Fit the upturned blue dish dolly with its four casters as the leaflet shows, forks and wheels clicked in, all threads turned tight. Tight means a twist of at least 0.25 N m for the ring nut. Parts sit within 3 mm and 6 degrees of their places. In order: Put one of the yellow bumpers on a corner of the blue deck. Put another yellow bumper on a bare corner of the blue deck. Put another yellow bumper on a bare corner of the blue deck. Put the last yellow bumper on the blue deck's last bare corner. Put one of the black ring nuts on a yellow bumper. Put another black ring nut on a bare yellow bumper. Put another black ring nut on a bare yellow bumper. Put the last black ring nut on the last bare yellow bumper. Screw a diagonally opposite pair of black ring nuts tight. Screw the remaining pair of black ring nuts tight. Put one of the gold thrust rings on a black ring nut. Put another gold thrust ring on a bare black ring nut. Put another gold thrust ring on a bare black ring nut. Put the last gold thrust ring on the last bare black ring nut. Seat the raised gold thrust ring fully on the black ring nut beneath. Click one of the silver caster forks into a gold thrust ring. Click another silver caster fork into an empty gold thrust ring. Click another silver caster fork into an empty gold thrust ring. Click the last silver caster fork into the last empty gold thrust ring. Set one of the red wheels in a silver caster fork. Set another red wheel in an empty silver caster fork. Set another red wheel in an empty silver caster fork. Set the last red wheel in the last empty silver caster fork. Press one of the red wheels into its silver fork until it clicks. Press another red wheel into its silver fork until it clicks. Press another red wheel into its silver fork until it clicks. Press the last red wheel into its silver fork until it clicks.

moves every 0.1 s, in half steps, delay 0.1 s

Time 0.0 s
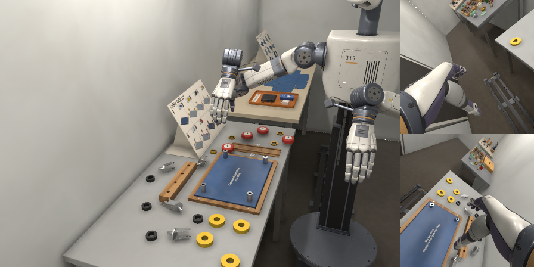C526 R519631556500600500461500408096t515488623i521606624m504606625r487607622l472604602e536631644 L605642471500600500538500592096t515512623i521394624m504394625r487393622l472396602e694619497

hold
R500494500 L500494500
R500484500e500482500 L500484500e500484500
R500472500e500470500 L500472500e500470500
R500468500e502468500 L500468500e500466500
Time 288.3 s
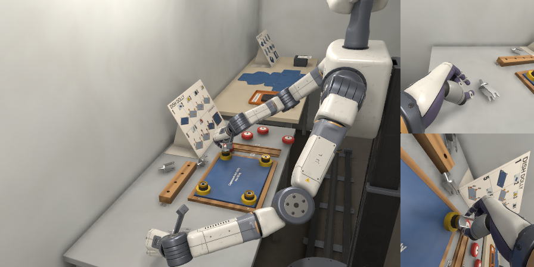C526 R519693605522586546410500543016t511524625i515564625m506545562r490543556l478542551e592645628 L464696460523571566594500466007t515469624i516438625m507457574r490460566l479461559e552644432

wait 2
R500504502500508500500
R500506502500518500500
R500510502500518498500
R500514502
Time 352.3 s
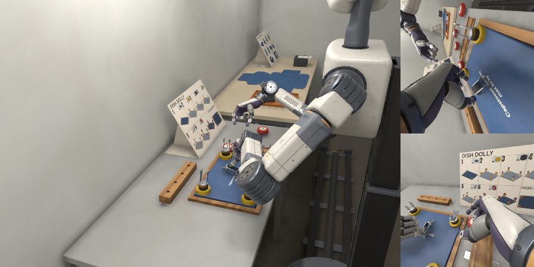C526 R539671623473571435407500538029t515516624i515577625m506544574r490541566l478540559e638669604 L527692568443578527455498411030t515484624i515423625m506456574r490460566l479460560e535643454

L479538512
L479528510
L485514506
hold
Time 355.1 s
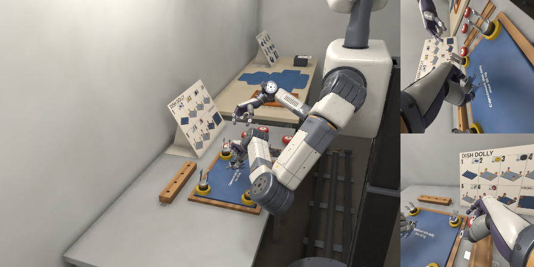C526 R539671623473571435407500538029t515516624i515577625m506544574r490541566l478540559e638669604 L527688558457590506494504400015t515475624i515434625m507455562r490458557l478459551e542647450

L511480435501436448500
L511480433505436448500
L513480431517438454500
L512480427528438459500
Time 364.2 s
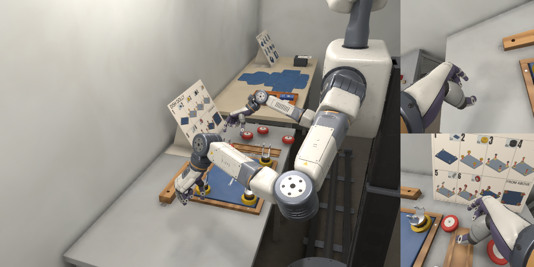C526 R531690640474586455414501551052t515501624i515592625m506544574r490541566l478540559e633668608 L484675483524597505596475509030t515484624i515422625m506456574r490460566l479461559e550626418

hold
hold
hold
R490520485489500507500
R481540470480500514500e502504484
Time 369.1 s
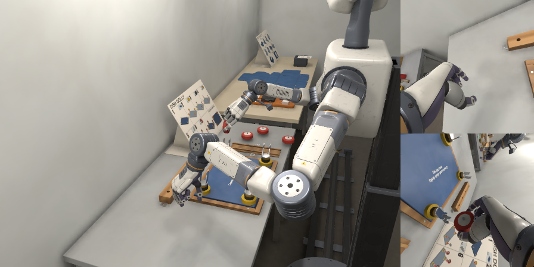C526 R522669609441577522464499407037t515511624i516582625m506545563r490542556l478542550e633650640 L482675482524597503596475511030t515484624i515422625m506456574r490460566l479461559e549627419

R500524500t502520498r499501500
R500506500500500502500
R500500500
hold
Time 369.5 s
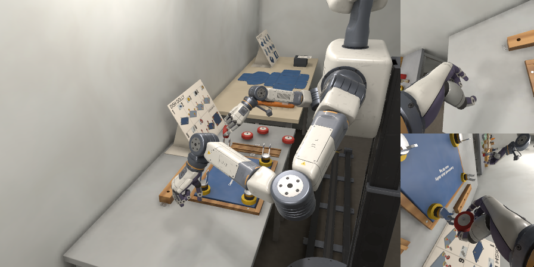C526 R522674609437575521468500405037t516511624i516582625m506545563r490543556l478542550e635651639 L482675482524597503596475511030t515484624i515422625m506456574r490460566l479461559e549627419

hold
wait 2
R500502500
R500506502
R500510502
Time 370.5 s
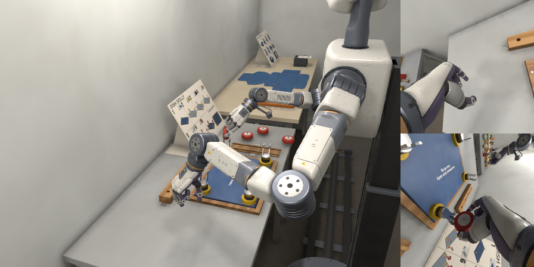C526 R522676609437574521468500405037t516511624i516582625m506545563r490543556l478542550e636652638 L482675482524597503596475511030t515484624i515422625m506456574r490460566l479461559e549627419

R500512500
R500512500
R500512500
R500512500
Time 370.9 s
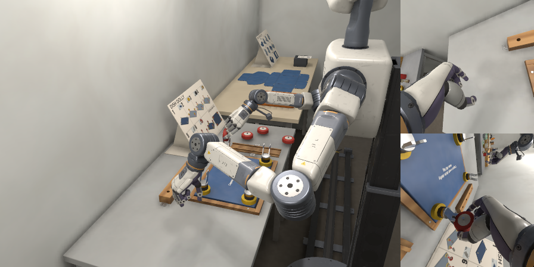C526 R522678609437574521468500405037t516511624i516582625m506545563r490543556l478542550e637652638 L482675482524597503596475511030t515484624i515422625m506456574r490460566l479461559e549627419

R500512500
R500512500
R500500500
hold
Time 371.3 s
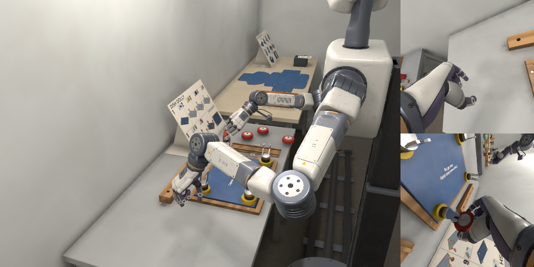C526 R522680609436574521468499405037t515511624i515581625m506545563r490543556l478542550e637652637 L482675482524597503596476511030t515484624i515422625m506456574r490460566l479461559e549627419

hold
hold
hold
hold
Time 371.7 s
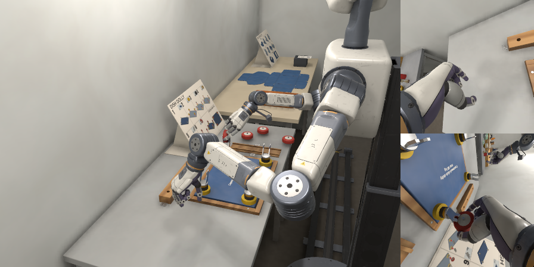C526 R522680609437574521468500405037t516511624i516582625m506545563r490543556l478542550e637652637 L482675482524597503596475511030t515484624i515422625m506456574r490460566l479461559e549627419

hold
R500498500
R500494500
R500494500
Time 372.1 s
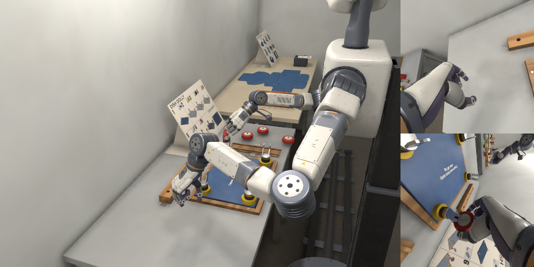C526 R522679609437574521468500405037t516511624i516582625m506545563r490543556l478542550e637652637 L482675482524597503596475511030t515484624i515422625m506456574r490460566l479461559e549627419

R498496500502502500500
hold
hold
R500504500
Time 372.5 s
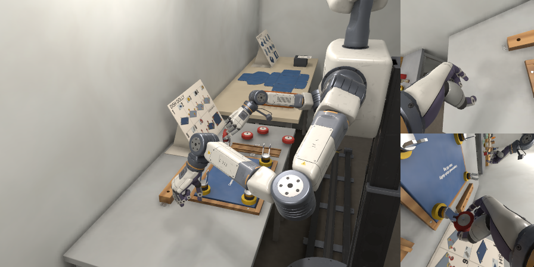C526 R522679609437574522467500406037t516511624i516582625m506545563r490543556l478542550e637652637 L482675482524597503596475511030t515484624i515422625m506456574r490460566l479461559e549627419

R500508500
R500510500
R500512500
R498514500
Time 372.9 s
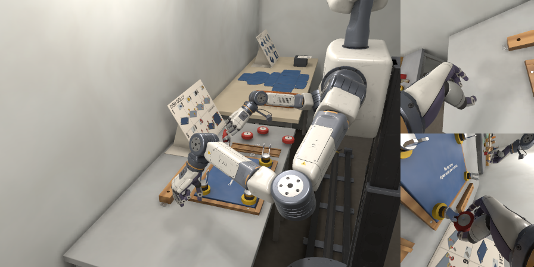C526 R522679609437574522467500406037t515511624i515581625m506545563r490543556l478542550e637652637 L482675482524597503596476511030t515484624i515422625m506456574r490460566l479461559e549627419

R498500500
hold
hold
hold
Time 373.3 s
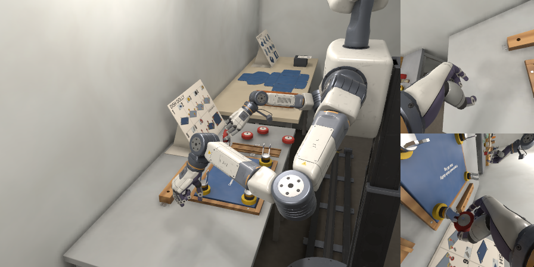C526 R522679609437574522467500406037t515511624i515581625m506545563r490543556l478542550e637652637 L482675482524597503596476511030t515484624i515422625m506456574r490460566l479461559e549627419

hold
hold
hold
R498498500
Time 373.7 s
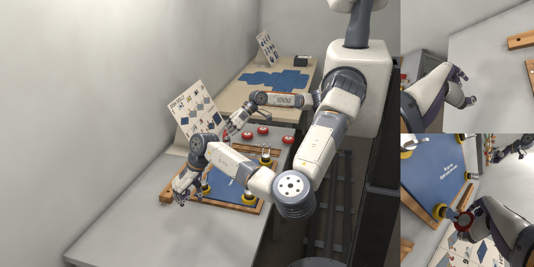C526 R522679609437574522467500406037t515511624i515581625m506545563r490543556l478542550e637652637 L482675482524597503596475511030t515484624i515422625m506456574r490460566l479461559e549627419

R500496500
R502496500
R504498500498498500500
hold
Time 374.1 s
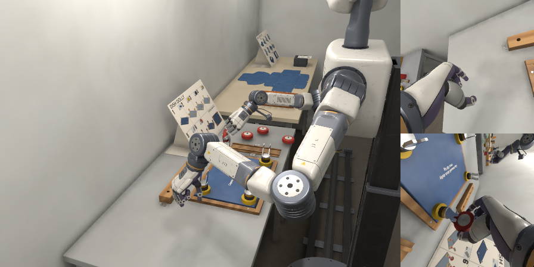C526 R522679609437574522467500406037t516511625i516581625m506545563r490543556l478542550e637652637 L482675482524597503596475511030t515484624i515422625m506456574r490460566l479461559e549627419

hold
R500504500
R500508500
R500512500
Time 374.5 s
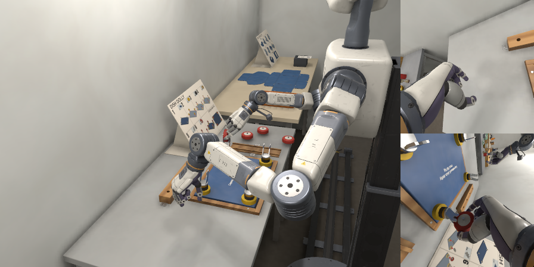C526 R522679609437574521468500405037t516511625i516581625m506545563r490543556l478542550e637652638 L482675482524597503596475511030t515484624i515422625m506456574r490460566l479461559e549627419

R500512500
R500512500
R500512498
R500510498
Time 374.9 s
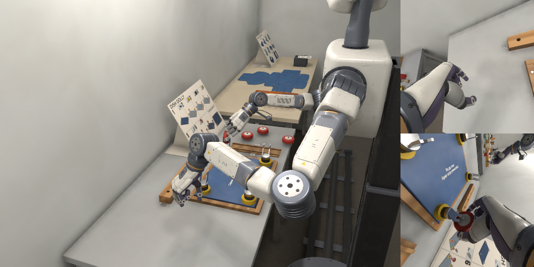C526 R522681609437575521468500405037t516511625i516581625m506545563r490543556l478542550e637652637 L482675482524597503596475511030t515484624i515422625m506456574r490460566l479461559e549627419

R500510500
R500510500
R500512500
R500512500
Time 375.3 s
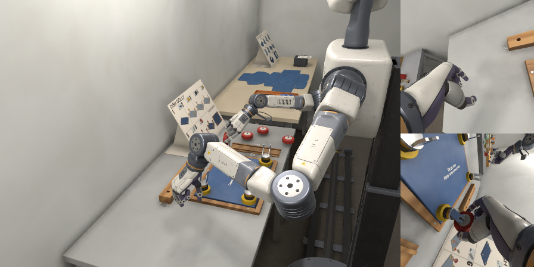C526 R522683609437574521468500405037t516511625i516581625m506545563r490543556l478542550e637653637 L482675482524597503596475511030t515484624i515422625m506456574r490460566l479461559e549627419

R500510500
R500506500
hold
hold
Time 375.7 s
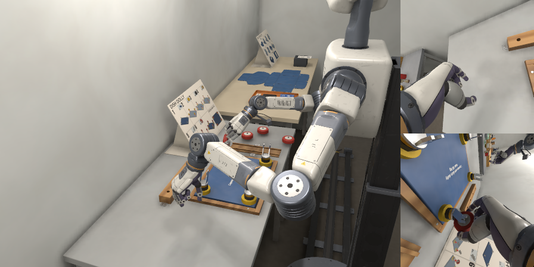C526 R522685609437575521468500405037t516511625i516581625m506545563r490543556l478542550e638653636 L482675482524597503596475511030t515484624i515422625m506456574r490460566l479461559e549627419

R500500500t501520498i501482498
Rt500509499i500491499
Rt500499500i500501500
Rt500497500i500502500
Rt500496500i500504500
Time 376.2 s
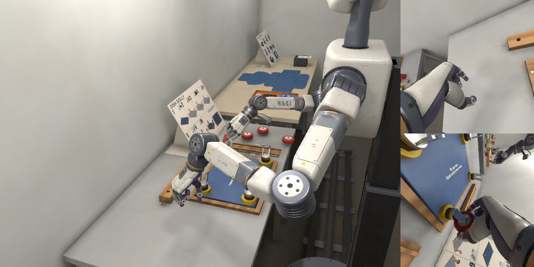C526 R522685609437575521468500405040t516509624i515583625m506545563r490543556l478542550e638653636 L482675482524597503596475511030t515484624i515422625m506456574r490460566l479461559e549627419

Rt500491500i500510500m500499503r500499502l500499502
Rm500499507r500499504l500499503
Rt500495500i500506500m500498508r501497505l501498506
Ri500501500m500499507r500499506l501499503
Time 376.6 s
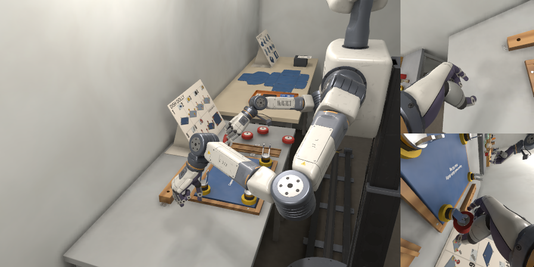C526 R522685609437574521468500405052t516501625i515593625m506543569r490541559l478541554e638653636 L482675482524597503596475511030t515484624i515422625m506456574r490460566l479461559e549627419

Rm500500505l501497504
Rr500500504l501498503
R510484497r500500502
R529458491r500500502
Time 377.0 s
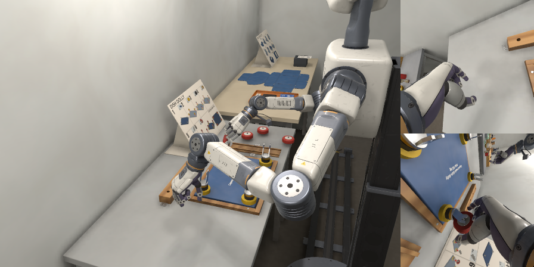C526 R522685609437574521468500405052t515501624i515592625m506543574r490540564l479538558e638653636 L482675482524597503596475511030t515484624i515422625m506456574r490460566l479461559e549627419

R544434507498510498500l500501501
R553424534497526492500r500500501e542480519
R551434572493544487500l500501501e545480515
R550458598490556483500e547482511
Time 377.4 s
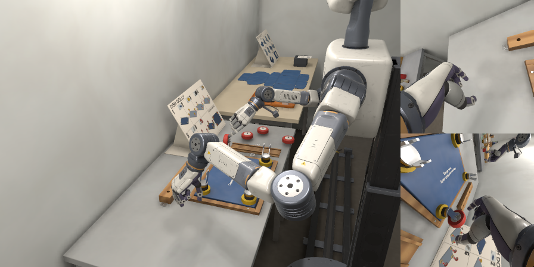C526 R532672614443577528454499411052t516501624i515592625m506543574r490540566l479539559e646649640 L482675482524597503596475511030t515484624i515422625m506456574r490460566l479461559e549627419

R548486614486562480500e548486507
R548506618484564480500e544492499
R548524618484564482500e541498490
R548538616481562486500e538504484
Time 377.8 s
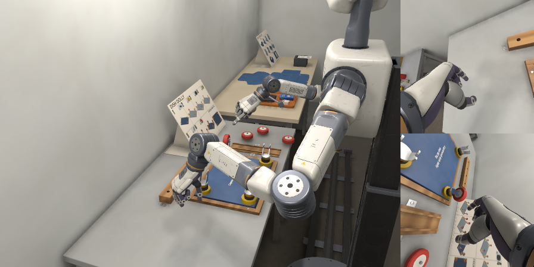C526 R542672637467586538423499437052t516501624i515592625m506543574r490540566l479539559e654647640 L482675482524597503596475511030t515484624i515422625m506456574r490460566l479461559e549627419

R543548605483556488500
R537552590485548490500
R529546573489540493500
R522536555490530495500
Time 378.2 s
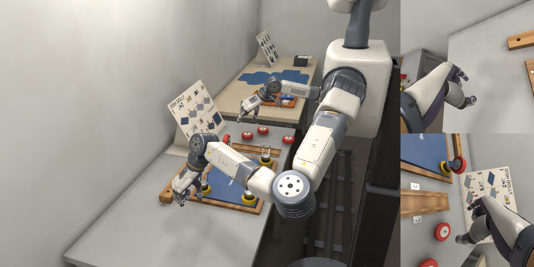C526 R551681655486592536406499466052t516501624i515592625m506543574r490540566l479539559e659649637 L482675482524597503596475511030t515484624i515422625m506456574r490460566l479461559e549627419

R515522534494520497500
R506510515
hold
hold
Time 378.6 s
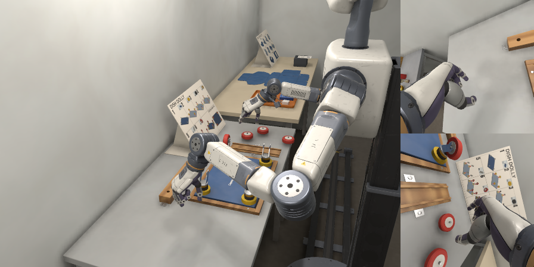C526 R553684659490593535403499474052t516501624i515592625m506543574r490540566l479539559e660649636 L482675482524597503596475511030t515484624i515422625m506456574r490460566l479461559e549627419

hold
R501518492516502504500
R502538484531506507500
R503558474547510511500
R503560474553512512500
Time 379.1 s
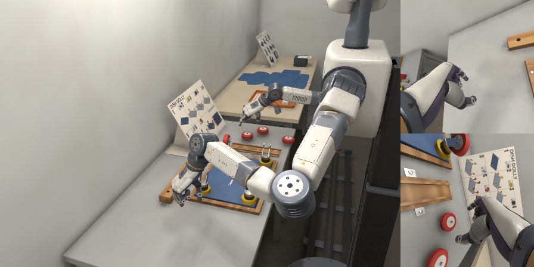C526 R553688658488588546403500476052t516501624i515592625m506543574r490540566l479539559e661652632 L482675482524597503596475511030t515484624i515422625m506456574r490460566l479461559e549627419

R502560476551512511500
R502556484545510509500
R498554502532508505500
R496550520518504502500
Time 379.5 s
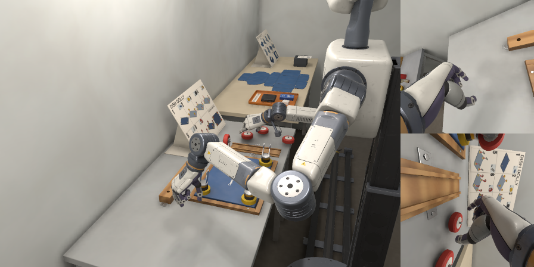C526 R553699655488568572401500483052t516501624i515592625m506543574r490540566l479539559e663663610 L482675482524597503596475511030t515484624i515422625m506456574r490460566l479461559e549627419

R495538530
R497530526
R498516516
hold
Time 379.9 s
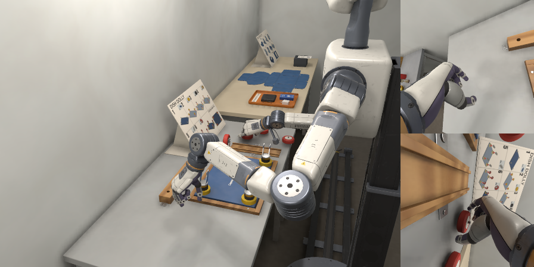C526 R552706659488565575401500484052t516501624i515592625m506543574r490540566l479539559e660665606 L482675482524597503596475511030t515484624i515422625m506456574r490460566l479461559e549627419

hold
hold
hold
Rt500512500i500488500
hold
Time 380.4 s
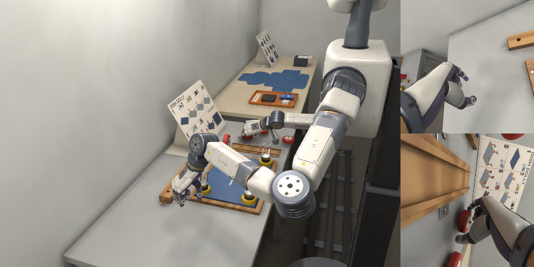C526 R552706660488565575401500484049t516503625i515590626m506543574r490540566l479539559e660665606 L482675482524597503596475511030t515484624i515422625m506456574r490460566l479461559e549627419

Rt500511500i500489500
Rt500499500i500494500
Rt500505500i501494500m500500499r500500499l500500499
Rt500513499i501487499m500500497r500500497l500500497
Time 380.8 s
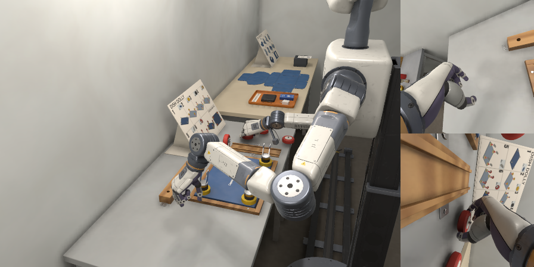C526 R552706660488565575401500484040t516508625i515582626m506543574r490540566l479539559e660665606 L482675482524597503596475511030t515484624i515422625m506456574r490460566l479461559e549627419

Rt500520498i501484498l501500497
Ri501483498m500500497r500500497
Rt501521497i502480497m500500497r500500497l501501498
Ri502480497m500500497l501501498
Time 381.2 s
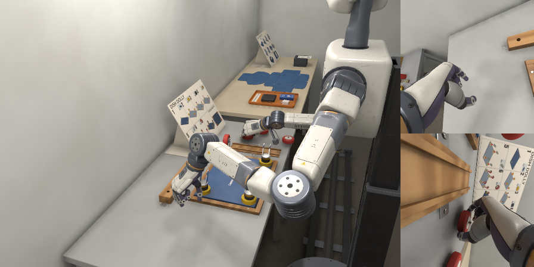C526 R552706660488565575401500484037t515510624i515581626m506543570r490540563l479539556e660665606 L482675482524597503596475511030t515484624i515422625m506456574r490460566l479461559e549627419

Rm500500497r500500497l500500498
Rm500500497r500500497l500500498
hold
R500494500t501519498m500500497r500501497l500501498
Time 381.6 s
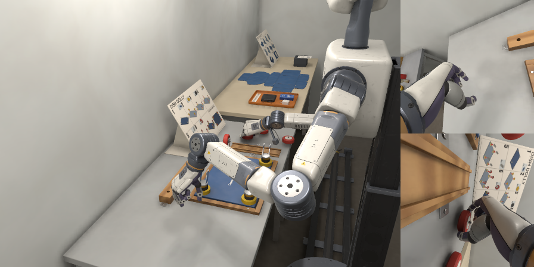C526 R552706660488565575401500484037t515511624i515582626m506544567r490540559l479540554e660665606 L482675482524597503596475511030t515484624i515422625m506456574r490460566l479461559e549627419

R500468498
R501436492496496500500
R508412467477482494500t501520498m500501498r500501499l500501499e530458580
R515406437455468487500e537428627
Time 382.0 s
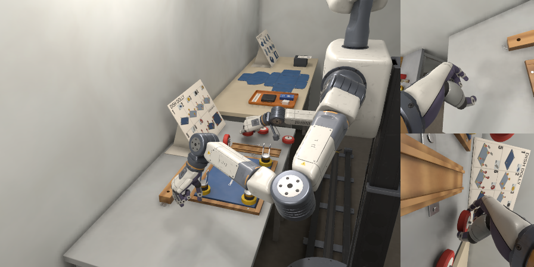C526 R552698659487566574401500483037t516511624i515581626m506544564r490541557l479541552e661664609 L482675482524597503596475511030t515484624i515422625m506456574r490460566l479461559e549627419

R521410412438456479500e529406648
R522418402432452473500r499501499
R521428400433450467500
R519436399435452463500
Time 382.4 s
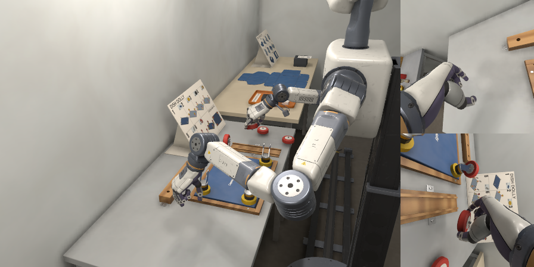C526 R556683641482590539410501456037t516511624i515581626m506545563r490542556l478541551e666649633 L482675482524597503596475511030t515484624i515422625m506456574r490460566l479461559e549627419

R516444401440452458500e429462563
R514452401443452454500e408492537
R512460401445450448500e389512519
R511470399450452444500e377524501
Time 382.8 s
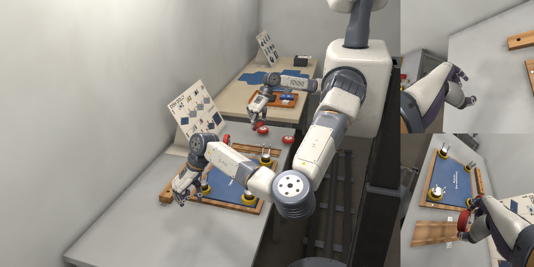C526 R560673621503600499428502430037t516511624i515581626m506545563r490542556l478542551e655640647 L482675482524597503596476511030t515484624i515422625m506456574r490460566l479461559e549627419

R509478398456452441500e371530484
R509486396462452440500e370530470
R508494404468456442500e382516472
R507504418475462449500e402502480
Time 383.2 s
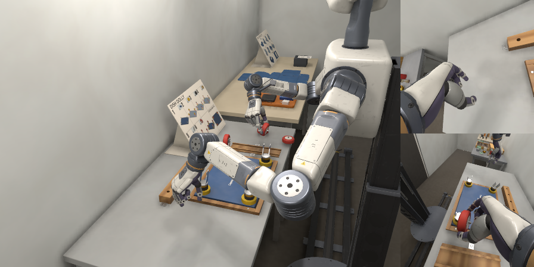C526 R563669601543588479454501411037t516511624i515581626m506545563r490542556l478542551e632645645 L482675482524597503596475511030t515484624i515422625m506456574r490460566l479461559e549627419

R503522448483478468500e440492494
R502536478492490485500e476496498
R500530496
R500514500
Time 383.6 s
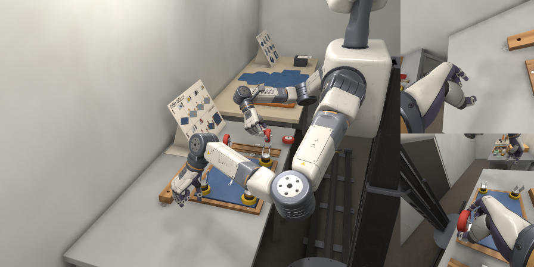C526 R565674592562575478468500405037t516511624i515581626m506545563r490542556l478542551e619645643 L482675482524597503596475511030t515484624i515422625m506456574r490460566l479461559e549627419

hold
R500500500
hold
hold
